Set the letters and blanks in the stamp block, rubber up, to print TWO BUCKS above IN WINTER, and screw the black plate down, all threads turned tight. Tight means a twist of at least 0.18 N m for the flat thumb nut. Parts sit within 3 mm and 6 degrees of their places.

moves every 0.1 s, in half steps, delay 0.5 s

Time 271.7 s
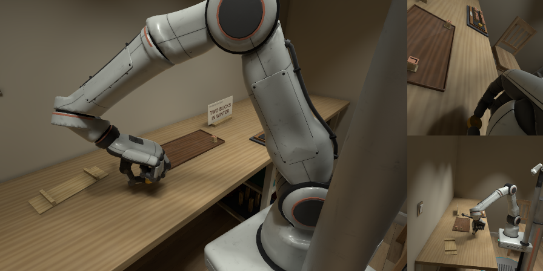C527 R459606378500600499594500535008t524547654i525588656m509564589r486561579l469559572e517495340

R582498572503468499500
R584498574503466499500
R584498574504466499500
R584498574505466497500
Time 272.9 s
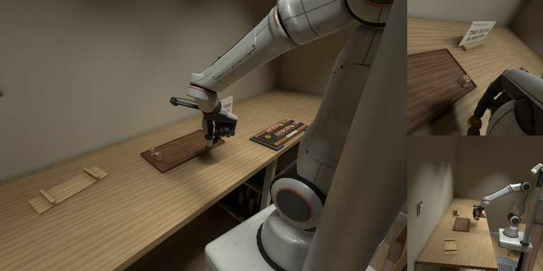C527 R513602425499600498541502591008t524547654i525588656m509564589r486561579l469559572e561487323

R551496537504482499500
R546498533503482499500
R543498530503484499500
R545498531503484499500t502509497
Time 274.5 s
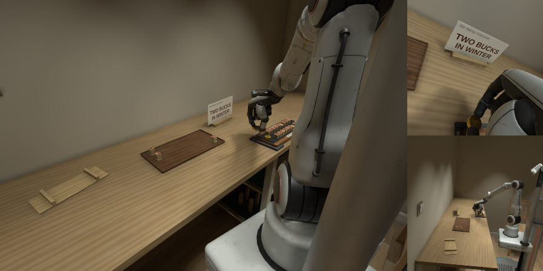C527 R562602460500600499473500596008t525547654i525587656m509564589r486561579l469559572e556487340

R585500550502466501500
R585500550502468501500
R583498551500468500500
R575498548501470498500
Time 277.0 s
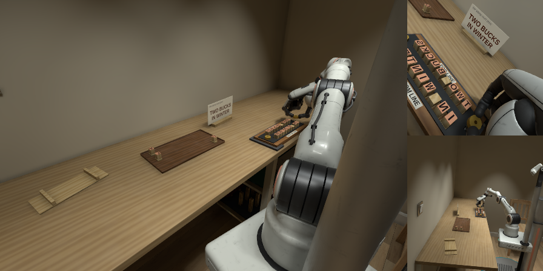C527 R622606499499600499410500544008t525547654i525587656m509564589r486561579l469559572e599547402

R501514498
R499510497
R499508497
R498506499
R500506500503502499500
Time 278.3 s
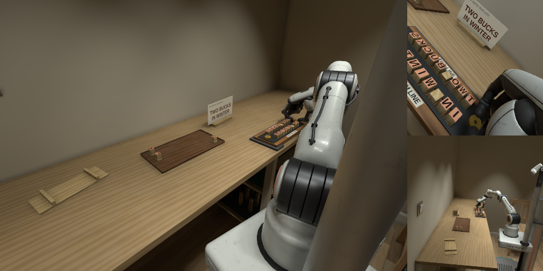C527 R622611499499600499417500556008t526546654i525587655m509564589r486561579l469559572e597535398

R501498498502500501500
hold
hold
Rt501507498i501492497
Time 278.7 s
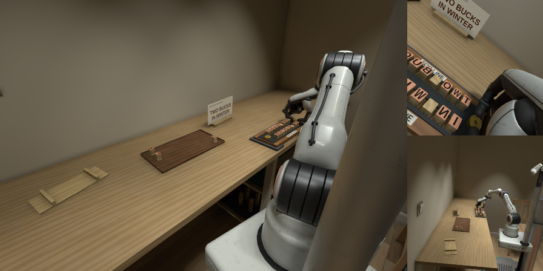C527 R622611498499600499432500574008t524546654i525587655m509564589r486561579l469559572e594525393

Rt500502499i500497499
R500498500t500499500i500501500
R499500496t500499500
R498502479t500498500i500502500
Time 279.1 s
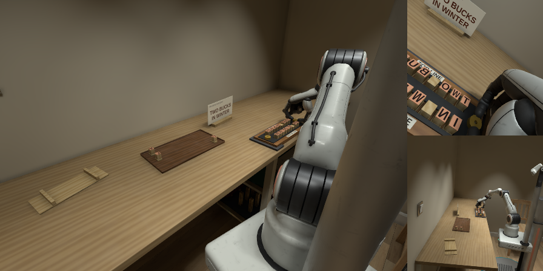C527 R622611498499600500433499574008t524547654i525587655m509564589r486561579l469559572e594525392

R499502464t500498500i500502500
R504500480t500496500i500502499
R513500506
R521500519498500499500
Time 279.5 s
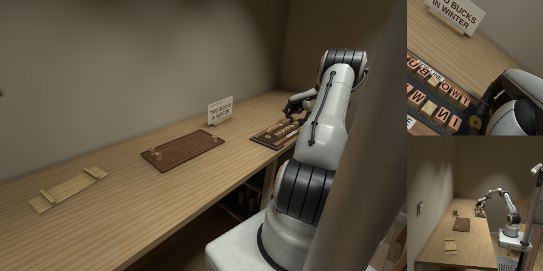C527 R622611498499600500433499574010t524545654i525589656m509564589r486561579l469559572e594525392

R526498517i500496499
R529496507
R524496503i501495498
R492496527i501495498
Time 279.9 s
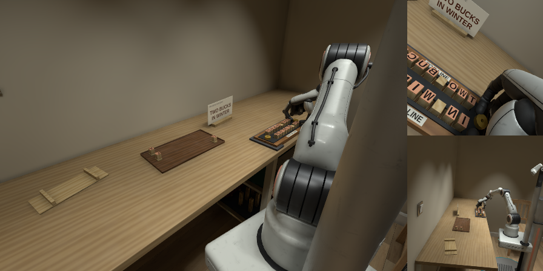C527 R623612495499600500433499574017t524542654i525595656m509564589r486561579l469559572e594523391

R459496546
R458498527i500500501m500499504r500499502l500499502
R482500490i499502502m500499508r500500505l501497507
R487500473m500499508r500497508
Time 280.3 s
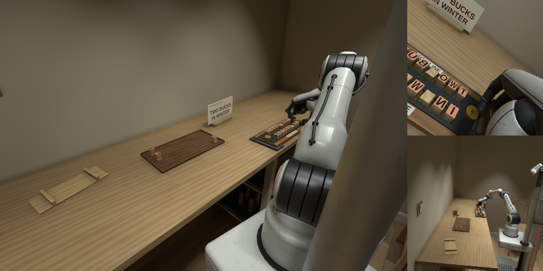C527 R628612498499600500433500574017t524541654i524594656m509564589r486561579l469559572e597529394

R481498473t501500500m500499506l501499505
R473498479i500501500
R474498483t502501500
R498498472t503503500
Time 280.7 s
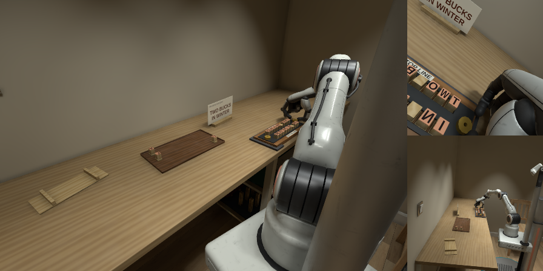C527 R623612503500600499433500574015t523540654i525591655m509563593r486561582l469558574e595530396

R525498462t502504499
R529498480
R518498510t499500500m500500501r500500501
R521498519
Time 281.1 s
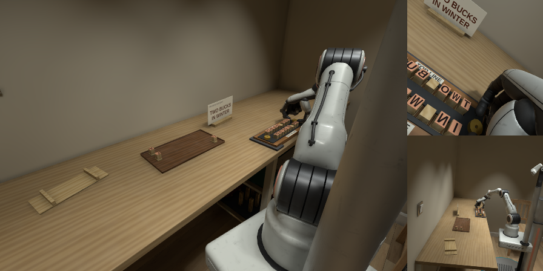C527 R619612499499600500433500574019t523537655i524592656m509562599r486558588l469557579e593525393

R528498517
R531498508i500497499
R524496505i500496499
R492496527i500495499
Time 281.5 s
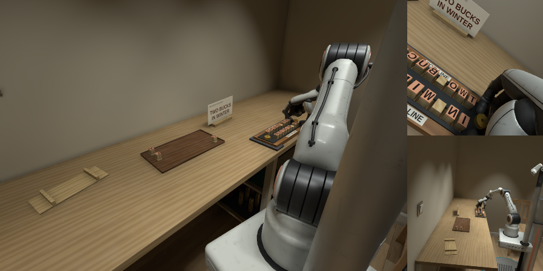C527 R622612495499600500433499574016t525541654i524595656m509562599r486558588l469557579e593523391

R460498546
R460500527i500501500m500500502r500499502l501499502
R481500492m500500503r500500503l500500502
R487498473t501500500r500500503l500500502
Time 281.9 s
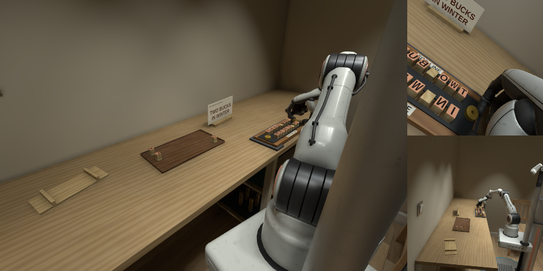C527 R628612498499600500433500574017t524540655i524595657m509562600r486558589l469557580e596528393

R480498471m500500502r500500502l501500502
R474498477
R474498483t503502499
R498498472t503503499
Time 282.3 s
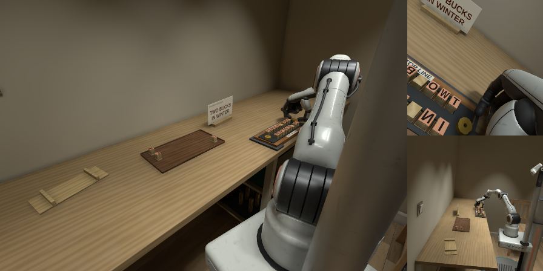C527 R623612504500600499433500574016t523540655i524592656m509562601r486558590l470556581e595532397

R525498462t503504499
R531498482t501502500
R518498510t499500500m500500501l500500501
R521498519i500498500
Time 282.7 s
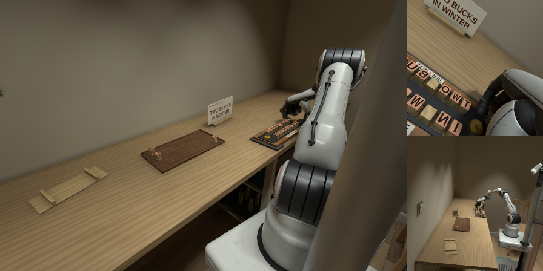C527 R618612498500600500433500574019t523537655i524593656m509562603r486558592l470556583e592523392

R528498517
R533498508
R525496506i500497499
R492496527i500496499
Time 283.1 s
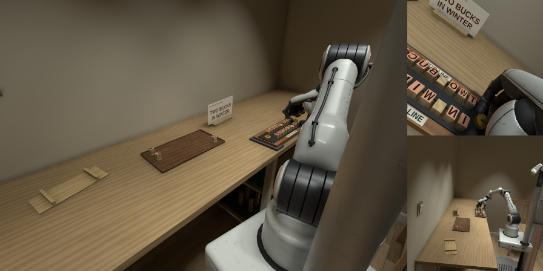C527 R622612495499600500433499574016t526541654i524595656m509562603r486558592l470556583e593522390

R459498546
R458500527i500499500r500500501
R481500492i500501500m500500501
R487498473
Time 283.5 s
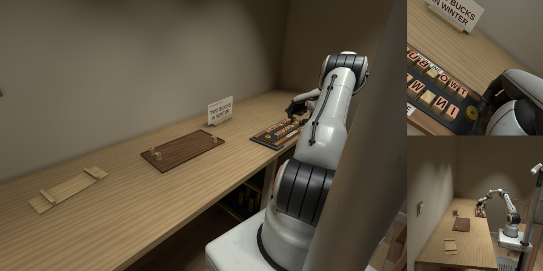C527 R628612498499600500433500574017t524540654i524595657m509562604r486558592l470556584e596528393

R482498471
R475498480
R476498484
R498498472t503503500
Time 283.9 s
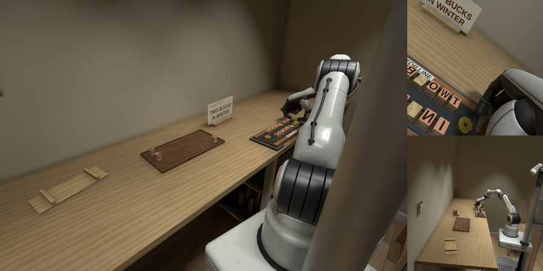C527 R623612504500600499433500574016t523540654i524592656m509562604r486558593l470556584e595532397

R524498463
R529498482t501501500
R519500508t499500500
R521500519
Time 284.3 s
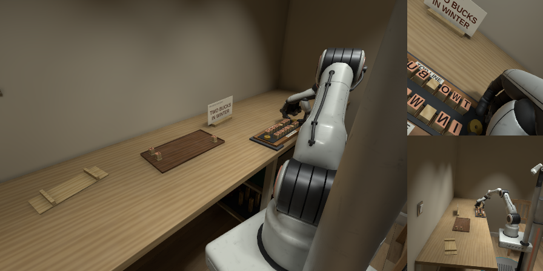C527 R619612499499600500433500574019t523537655i524593656m509562605r486558593l470556584e593525393

R528498517
R531496508i500497500
R525496506
R492496527
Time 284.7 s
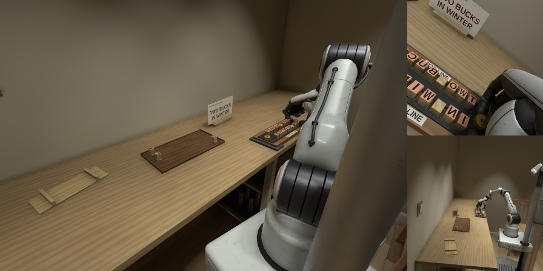C527 R622612495499600500433499574017t525540655i524595656m509562605r486558593l470556584e594523391

R459498546i500497499
R458498527i500500499
R481500492i500501500l500500501
R489500474
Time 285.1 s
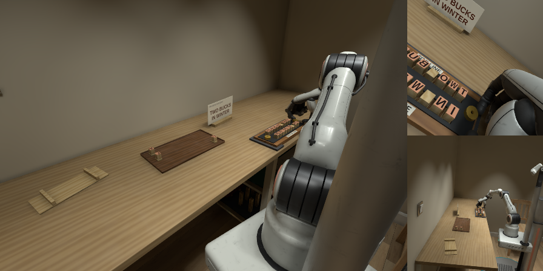C527 R628612498499600500433500574017t524540655i524594657m509562605r486558593l470556584e597529394

R482498471
R473498479t502500500
R473498485
R498500493t503503499
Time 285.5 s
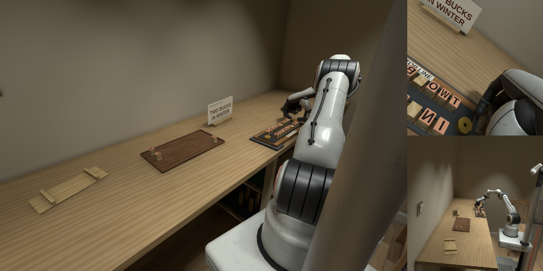C527 R622612504500600499433500574016t523540655i524593656m509562605r486558593l470556584e595532397

R526500498
R526500498t502504499
Rt500501500
Rt499500500
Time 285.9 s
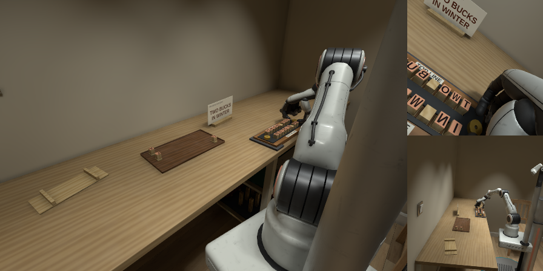C527 R619612499499600500433500574020t523537655i524593656m509562605r486558593l469556585e592524393

hold
R499498496
R496498478
R497498463
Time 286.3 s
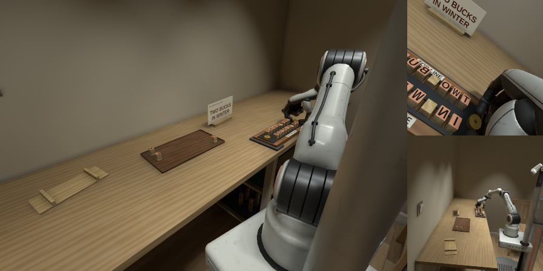C527 R622612498499600500433499574016t526540654i524593656m509562605r486558593l469556585e594525393

R502498482
R512500510
R519500521
R528498517
R531496508i500498500
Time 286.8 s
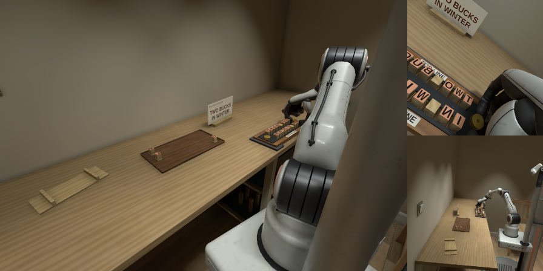C527 R622612496499600500433500574017t524540654i524594657m509562605r486558593l469556585e593524391

R524496505
R492496527i500496499
R460498548
R460498527i500500499
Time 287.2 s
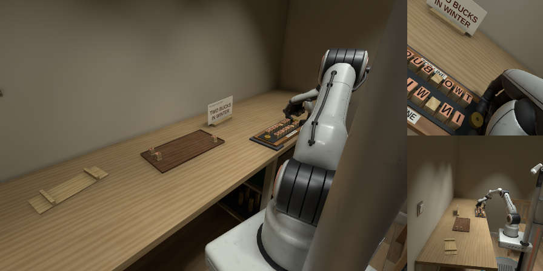C527 R625612498499600500433500574017t524540654i524595657m509562605r486558593l469556585e595526393

R482500490i500501500
R488498471
R481500473
R473498479
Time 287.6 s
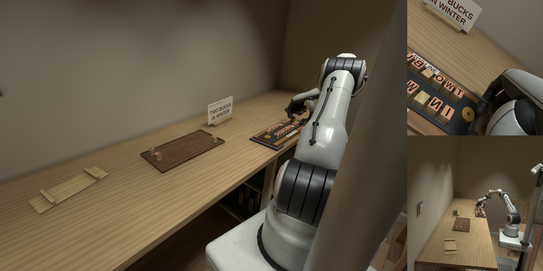C527 R624612503499600499433500574016t524540654i524592656m509562605r486558593l469556585e596532396

R474498483t503502500
R498498472t503504499
R524498463
R529498482
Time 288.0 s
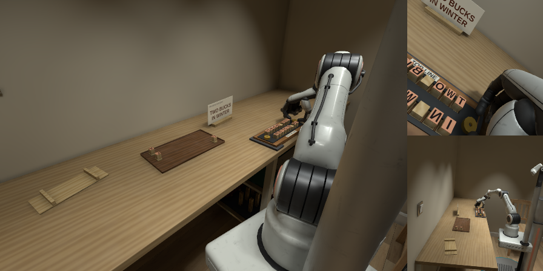C527 R621612501500600500433500574018t522538655i524593656m509562605r486558593l469556585e594528394

R518498510t499500500
R521498521
R528498517
R531498508t500499500
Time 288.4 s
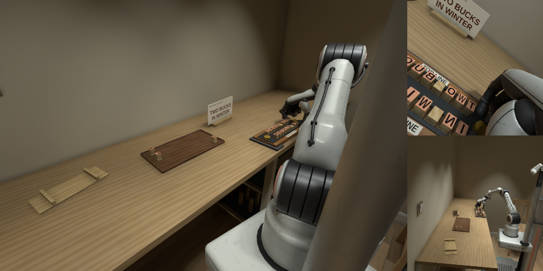C527 R621612495500600500433500574016t525540654i524593656m509562605r486558593l469556585e592521390

R524496505
R492496527i500497499
R460498546i500497499
R461500525i500499500
